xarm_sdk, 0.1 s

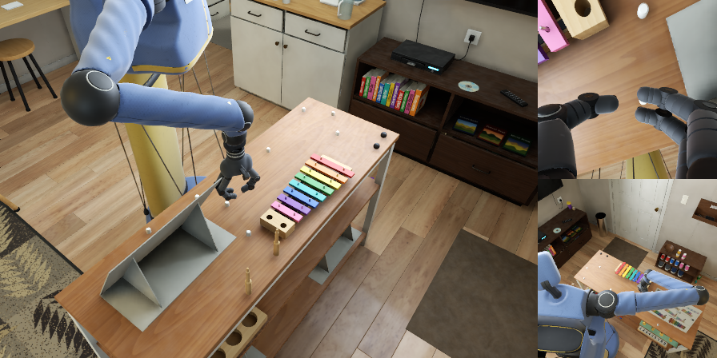R 415 -492 80, 0 -1 -100, -81 -58 0, 22, tips 0 -23 158, 15 22 160, -15 22 160. Base. Camera 700 -1465 1131, -13 71 -70, 98 18 1
arm.set_servo_cartesian([415.0, -491.7, 80.2, 179.8, -0.7, -54.2])
arm.set_gripper_position(124)
arm.move_thumb(0.0, -23.2, 158.3)
arm.move_index(15.2, 21.6, 160.2)
arm.move_middle(-15.2, 21.6, 160.2)
base.move(0.0, 0.0, 0.0)

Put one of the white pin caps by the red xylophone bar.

arm.set_servo_cartesian([363.4, -487.3, 78.3, 179.5, -0.2, -62.0])
arm.set_gripper_position(123)
arm.move_thumb(0.0, -23.2, 158.2)
arm.move_index(15.2, 21.8, 160.1)
arm.move_middle(-15.2, 21.7, 160.1)
